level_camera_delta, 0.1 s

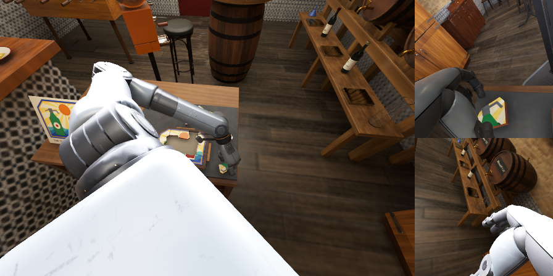R 532 166 107, 0 100 0, 73 0 68, 96, tips 17 -13 122, 29 106 123, 6 107 125, -18 107 121. L 85 654 270, 1 100 -2, -56 2 83, 25, tips 17 -18 108, 27 -75 109, 6 -44 75, -13 -40 67. Base. Head 47 57. Camera 1512, 0 84 54, 100 0 0

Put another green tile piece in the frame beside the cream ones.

R500500500 L501508500500500500499t500500500i500500500m500500500r500499500 B500500500 E500500
